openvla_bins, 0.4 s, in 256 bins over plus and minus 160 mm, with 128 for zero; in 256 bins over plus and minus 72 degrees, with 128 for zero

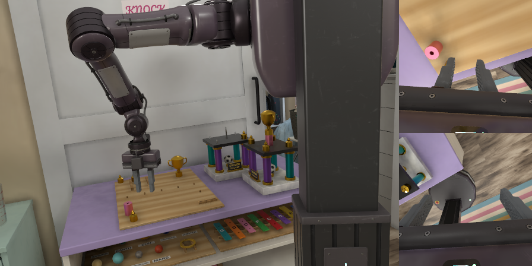R 503 -150 1087, 9 97 20, 99 -7 -14, 110. L -173 176 1003, 9 97 21, 98 -5 -19, 34. Base. Camera 459, -9 -97 -21

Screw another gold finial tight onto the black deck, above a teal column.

128 128 128 128 128 128 255 100 158 107 127 119 125 78 128 128 128
